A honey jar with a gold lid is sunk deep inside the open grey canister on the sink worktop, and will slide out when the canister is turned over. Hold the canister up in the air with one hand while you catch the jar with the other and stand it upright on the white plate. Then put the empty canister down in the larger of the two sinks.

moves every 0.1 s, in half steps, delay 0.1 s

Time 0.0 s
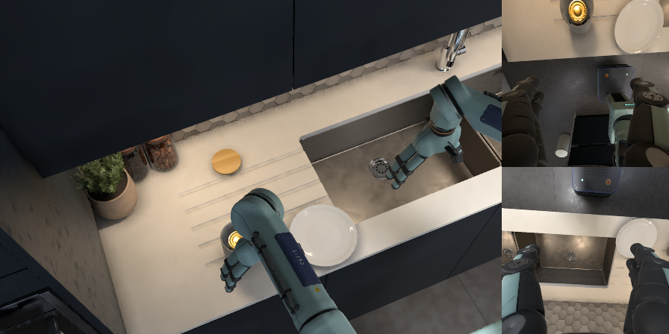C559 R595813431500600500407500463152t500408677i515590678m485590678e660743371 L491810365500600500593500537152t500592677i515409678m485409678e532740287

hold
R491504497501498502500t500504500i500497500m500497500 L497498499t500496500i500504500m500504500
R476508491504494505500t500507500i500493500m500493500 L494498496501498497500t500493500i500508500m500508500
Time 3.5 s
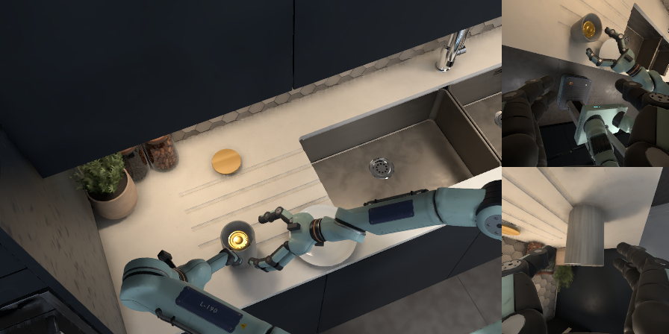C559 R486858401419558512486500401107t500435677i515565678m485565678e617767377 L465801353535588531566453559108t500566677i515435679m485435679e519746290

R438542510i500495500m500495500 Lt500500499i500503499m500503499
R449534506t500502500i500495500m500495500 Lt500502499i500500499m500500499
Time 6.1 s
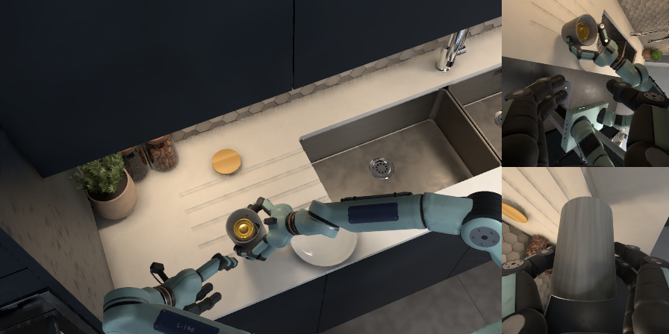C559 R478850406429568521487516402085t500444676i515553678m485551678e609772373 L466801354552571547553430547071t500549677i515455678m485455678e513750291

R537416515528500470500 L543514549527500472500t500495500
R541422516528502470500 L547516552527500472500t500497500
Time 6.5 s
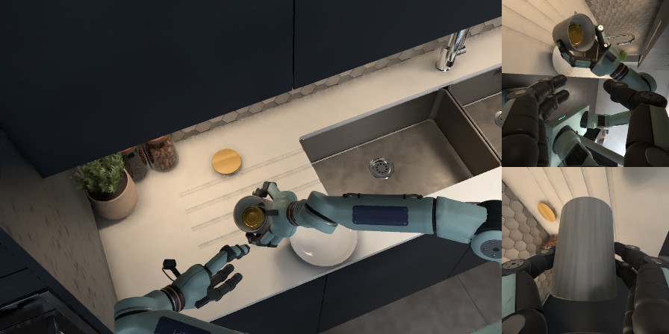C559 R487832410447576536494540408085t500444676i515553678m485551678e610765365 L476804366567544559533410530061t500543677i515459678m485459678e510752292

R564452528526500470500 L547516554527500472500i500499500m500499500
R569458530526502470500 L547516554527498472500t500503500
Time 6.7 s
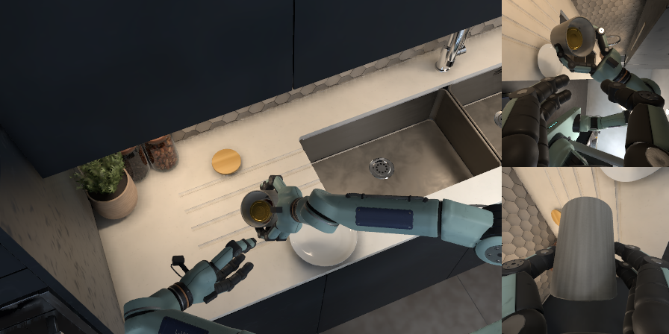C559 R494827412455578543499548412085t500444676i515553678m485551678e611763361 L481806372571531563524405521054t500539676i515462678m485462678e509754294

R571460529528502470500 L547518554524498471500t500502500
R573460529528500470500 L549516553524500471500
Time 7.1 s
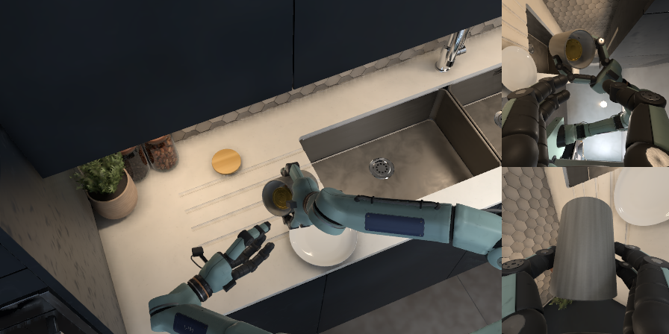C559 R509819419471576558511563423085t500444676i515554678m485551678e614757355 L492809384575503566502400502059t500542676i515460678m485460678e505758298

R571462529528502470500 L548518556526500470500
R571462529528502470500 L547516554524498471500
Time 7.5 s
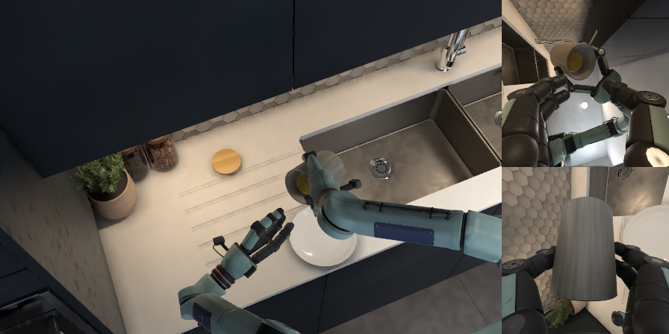C559 R523813425485569571523572435085t500445676i515554678m485551678e618753349 L501811395573478565483403485059t500542676i515460678m485460678e498766306

R571464529526500470500 L553520552525500473500
R566468529527500472500 L552520550525498473500
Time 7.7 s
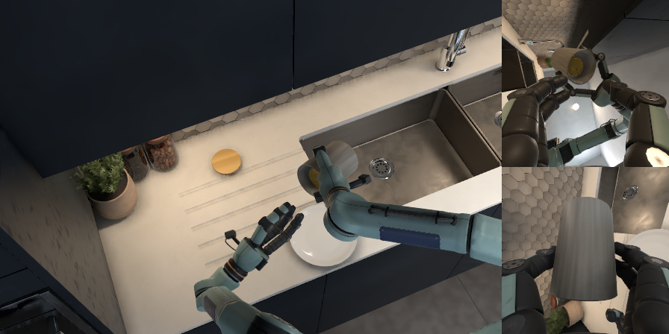C559 R533808429494562578533575443085t500445676i515554678m485551678e620751347 L508813402569461561471408474059t500542676i515460678m485460678e495771311

R554472522522502478500 L551518546525498473500
R538478515515502482500 L547516541522500476500
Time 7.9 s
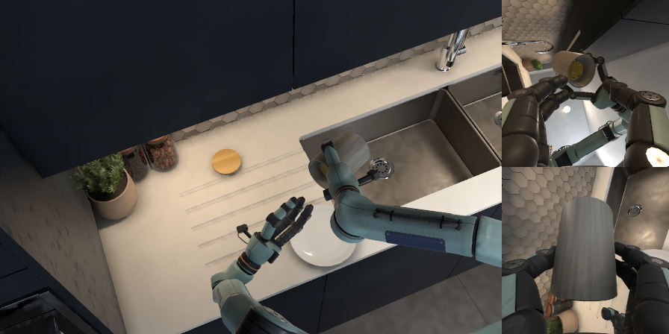C559 R540805432499555583540577450085t500445676i515554678m485551678e622749344 L513815407564448557462414465059t500542676i515460678m485460678e491778317

R521488508509502489500 L536514532517500480500
R509494503 L526508521511500488500
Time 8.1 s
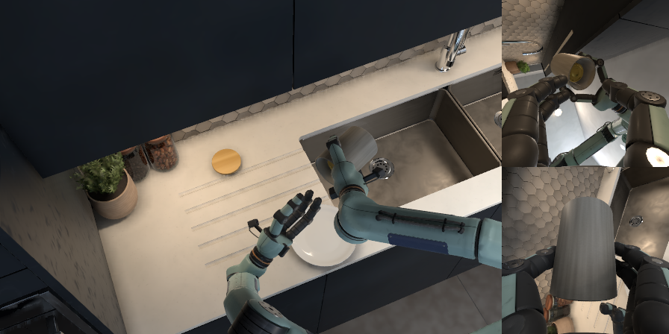C559 R543803433502552586544577453085t500445676i515554678m485551678e623748342 L518817411559438552454421459059t500542676i515460678m485460678e489786322

L513502508504500494500
L504500501
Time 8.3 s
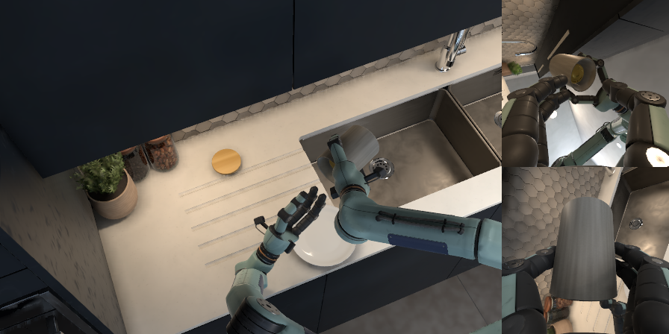C559 R543803433502551586544577453085t500445676i515554678m485551678e623748342 L520817413557435550451424457059t500542676i515460678m485460678e487791325

R501496497501500497500
hold
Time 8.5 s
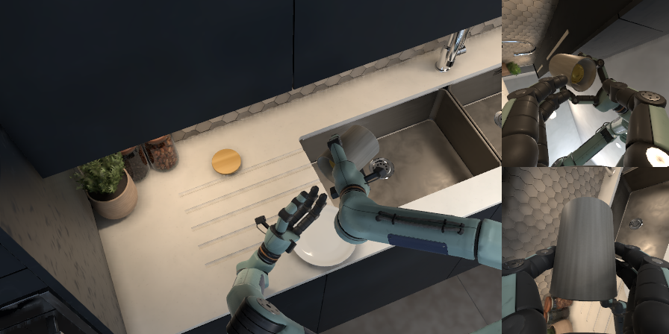C559 R544803433503551586544577453085t500445676i515554678m485551678e623748342 L520817413556434550451425456059t500542676i515460678m485460678e487792326

hold
R500496500502500499500
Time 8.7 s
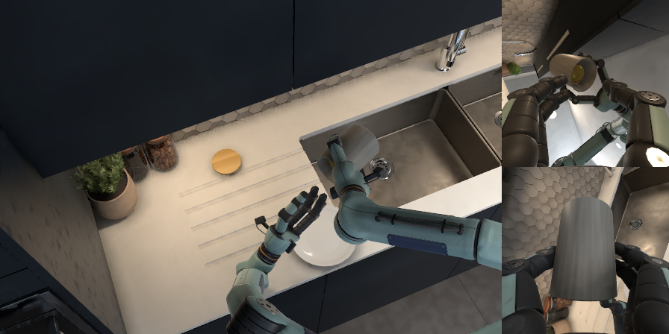C559 R544803433503551586545576453085t500445676i515554678m485551678e623748342 L520817413556434550451425457059t500542676i515460678m485460678e487792325

hold
hold
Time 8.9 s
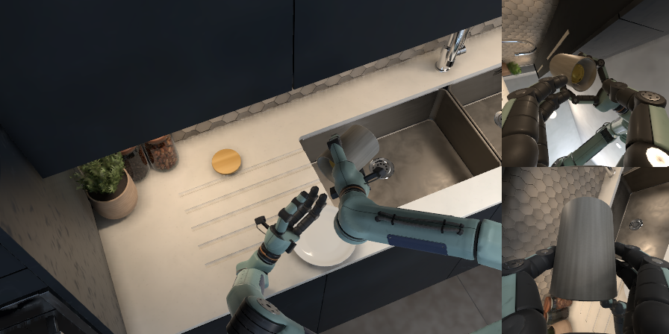C559 R543803434503550586545577454085t500445676i515554678m485551678e622748342 L520817413556434550451424457059t500542676i515460678m485460678e487792325

R501496497 L502498499
hold
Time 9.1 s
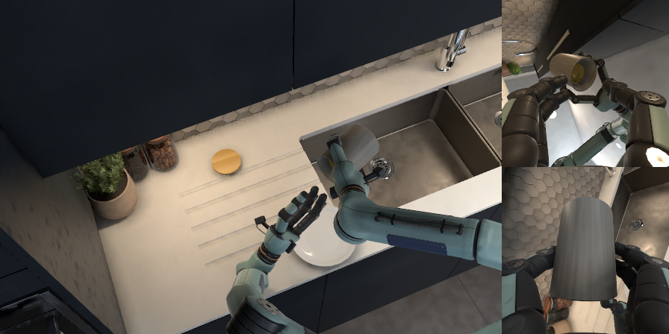C559 R543803434503550586545577454085t500445676i515554678m485551678e622748342 L520817413556434550451424457059t500542676i515460678m485460678e487792326

hold
L502500499
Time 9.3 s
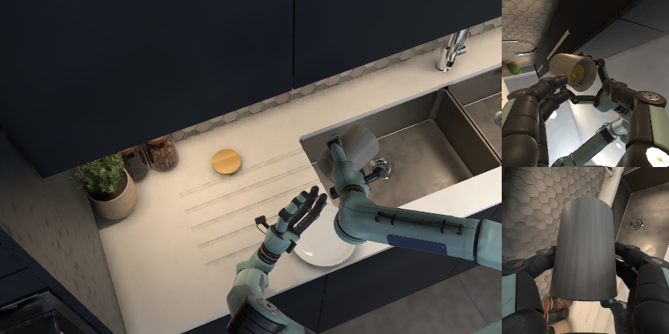C559 R543803433503550586545577454085t500445676i515554678m485551678e622748342 L521817413556434550451424457059t500542676i515460678m485460678e487791326

hold
R501496497503500497500 L503498501
R499494496506502494500 L505496503
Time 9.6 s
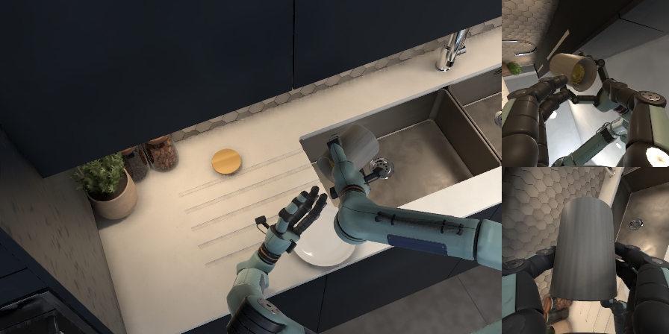C559 R543803433503550586545577454085t500445676i515554678m485551678e622748342 L521817413556434550451424457059t500542676i515460678m485460678e487791326

R496494495510504491500 L508492506
R492494494514506485500 L512490511
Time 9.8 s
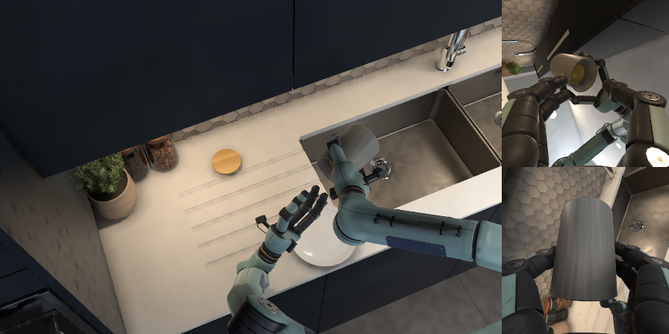C559 R543803433504549587546577455085t500445676i515554678m485551678e621749341 L521817414556434550451424457059t500542676i515460678m485460678e488791326

R491494492519508481500 L517488513
R489492491522506478500 L517486513
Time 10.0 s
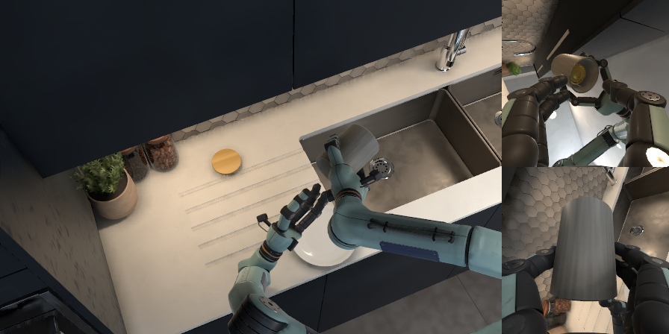C559 R543802433508545589549576457085t500445676i515554678m485551678e618751339 L522816415556434550451424457059t500542676i515460678m485460678e488791327

R490490489522504478500 L514488510
R489488487522502478500 L511490509
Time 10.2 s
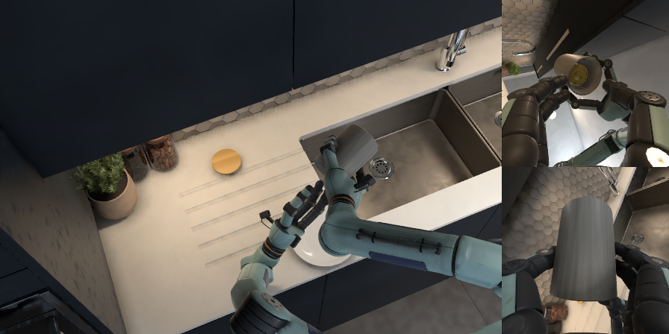C559 R542802432513539591552575460085t500445676i515554678m485551678e612755336 L524815416556434550451425457059t500542676i515460678m485460678e489789328

R490490489524502475500 L508492506
R487490487524500475500 L505496503
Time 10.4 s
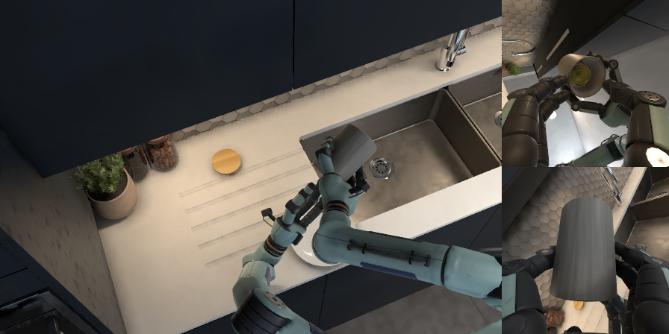C559 R541801431517528594560573467085t500445676i515554678m485551678e608758333 L525814417556434550451425457059t500542676i515460678m485460678e490789329

R487492487522500476500
R490492489520500479500
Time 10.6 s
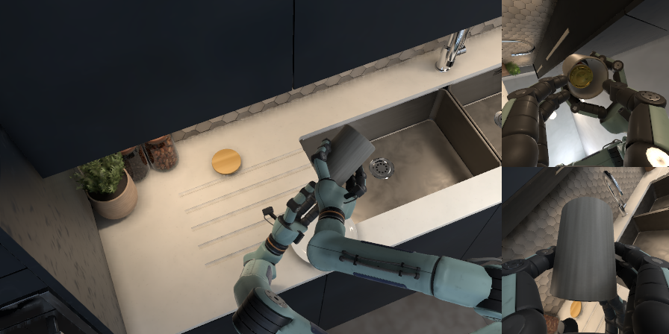C559 R539800430520519596566570473085t500445676i515554678m485551678e604761329 L526813418556434550451424457059t500542676i515460678m485460678e491788329

R493494492517500482500
R493496492512500486500
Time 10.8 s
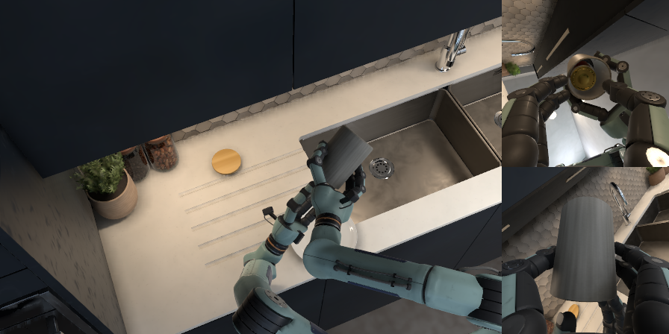C559 R538799429521510597572566478085t500445676i515554678m485551678e601765326 L526813418556434550451424457059t500542676i515460678m485460678e491788329

R496496495508500491500
Li500502500m500502500
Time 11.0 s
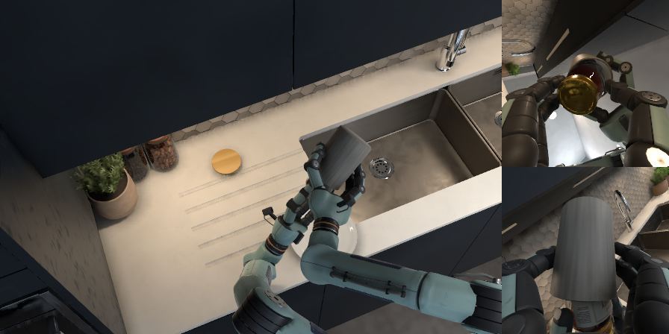C559 R537798428521504598576563481085t500445676i515554678m485551678e599767325 L526814418556435550451424457064t500544677i515456678m485458678e491788329

Lt500492499i500507499m500507499
Lt500485497i500513498m500512498
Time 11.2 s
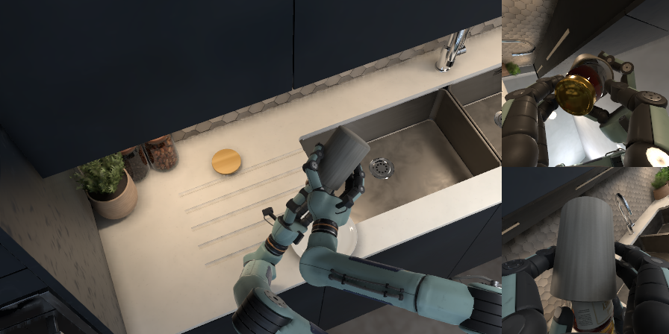C559 R537798428521502598577562482085t500445676i515554678m485551678e598768324 L526814418556435550451424457065t500544677i515455678m485458678e491788329

Lt500481496i500517497m500516497
Lt500484497i500516498m500515498
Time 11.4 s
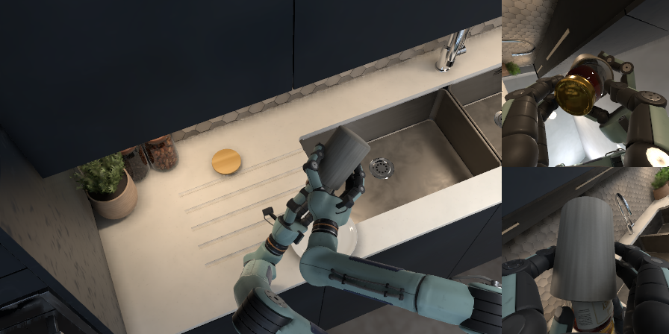C559 R537798428521502598576562482085t500445676i515554678m485551678e598768324 L526814418556435550451424457063t500542676i515456678m485458678e491788329

Lt500486497i500514498m500513498
Lt500488498i500512498m500512498
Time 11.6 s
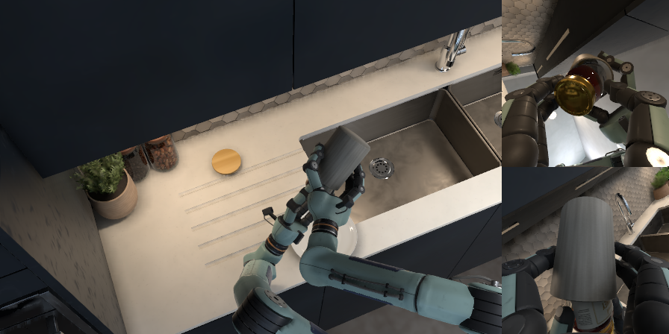C559 R537798428521502598576562482085t500445676i515554678m485551678e598768324 L526814418556435550451424457062t500542676i515456678m485459678e491788329

Lt500489498i500511498m500511498
Lt500490498m500510498
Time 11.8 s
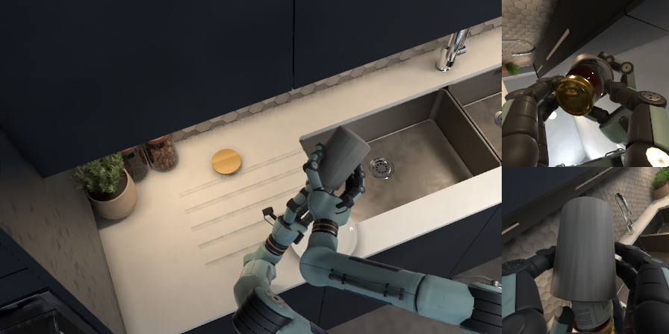C559 R537798428521502598576562482085t500445676i515554678m485551678e599768324 L526814418556435550451424457062t500542676i515456678m485459678e491788329

hold
L502496499i500510499
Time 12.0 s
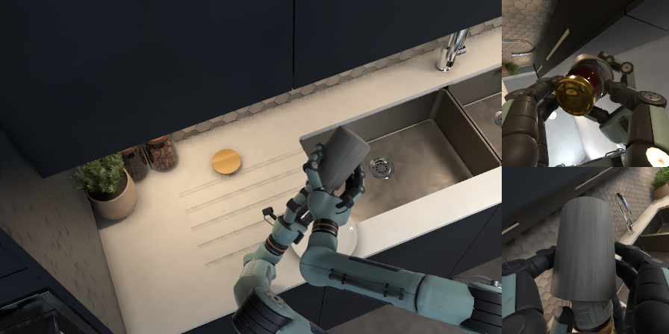C559 R537798428521503598576562482085t500445676i515554678m485551678e599768324 L526814418556435550451424457062t500542676i515456678m485459678e491788329

Lt500489498i500511499m500510499
hold
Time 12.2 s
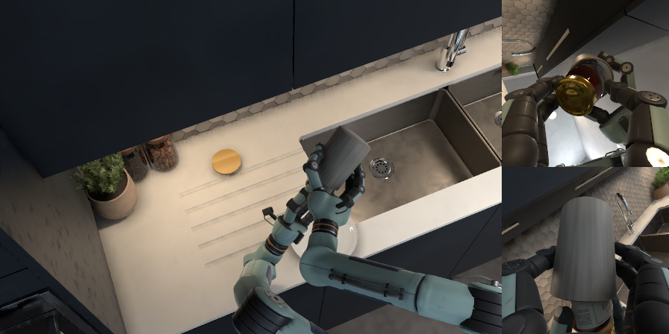C559 R537798428521503598576562482085t500445676i515554678m485551678e599768324 L526813418556435550451424457062t500543676i515456678m485459678e491788329

hold
L500498500t500480496i500518497m500517497
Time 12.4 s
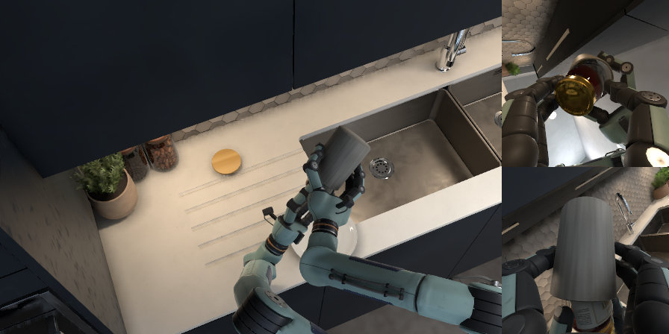C559 R537798428521503598576562482085t500445676i515554678m485551678e599768324 L526813418556435550451424457063t500542676i515456678m485459678e491788329

L499498498t500471492i500525495m500524495
Lt500470491i500526494m500525494
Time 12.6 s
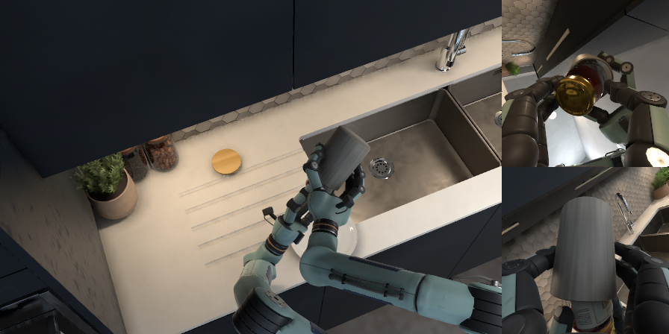C559 R537798428521503598576562482085t500445676i515554678m485551678e599768324 L526813418556435550451424457062t500542676i515456678m485459678e491788329

Lt500470491i500527494m500526494
hold
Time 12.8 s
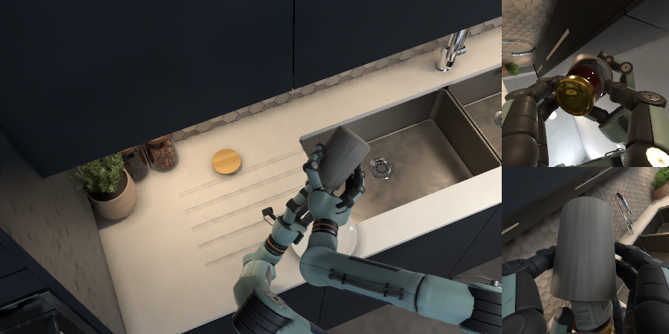C559 R537798428521503598576562482085t500445676i515554678m485551678e599768324 L525813418556435550451424457061t500541676i515456678m485459678e491788329

hold
hold
R509490508 L497500497499500503500
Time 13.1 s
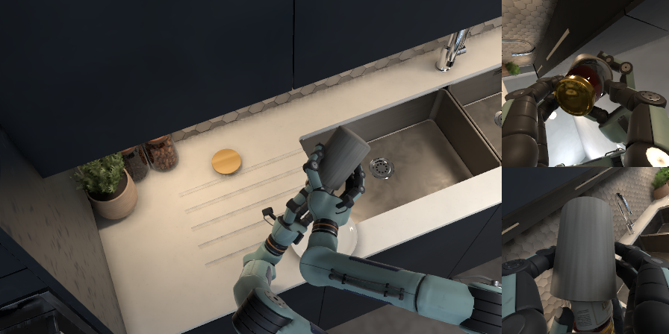C559 R537798428521503598576562482085t500445676i515554678m485551678e599768324 L526813418556435550451424457061t500541676i515456678m485459678e491788329

R518480515 L494504494496500506500
R532468527 L491508490492500509500
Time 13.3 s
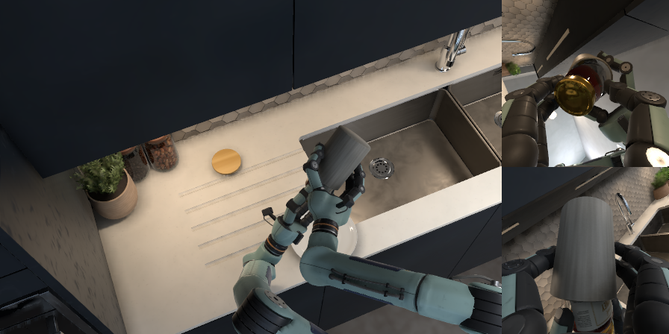C559 R537798429521502598576562482085t500445676i515554678m485551678e599767324 L525814417557435551451424457061t500541676i515456678m485459678e491788328

R541464535499500503500 L491512486489500512500
R543468541496502508500 L494512487487500517500
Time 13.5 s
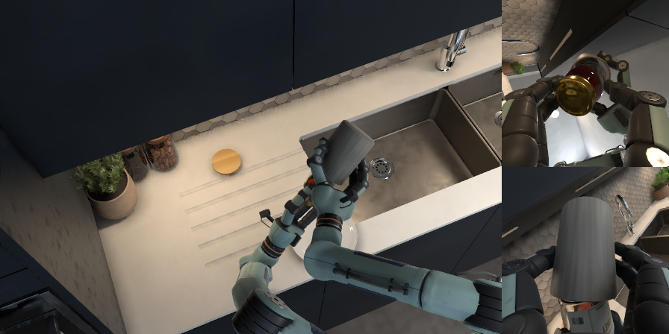C559 R540795431521502598576562482085t500445676i515554678m485551678e601764325 L524815416559438552454421459061t500541676i515456678m485459678e491786327

R538480540493502511500 L499512490484500522500
R531498538489502518500 L506510494481500525500
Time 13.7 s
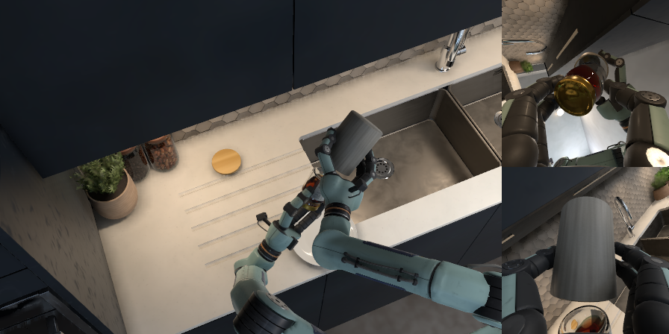C559 R545791436521504598575564481085t500445676i515554678m485551678e605761328 L523817415562445555459417463061t500541676i515456678m485459678e492783326

R524514536487502523500 L511510496478502528500
R522522535483502526500 L510512499478502528500
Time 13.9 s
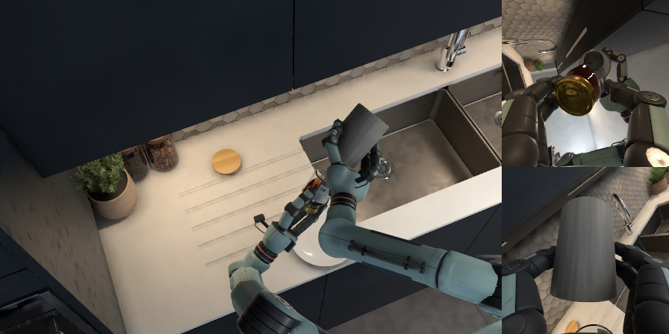C559 R548791440522509597570568478085t500445676i515554678m485551678e608758331 L524819414567455559467411469061t500541676i515456678m485459678e495778324

R520522536482502527500 L506516500478500530500
R519524534482502527500 L506518500478500530500
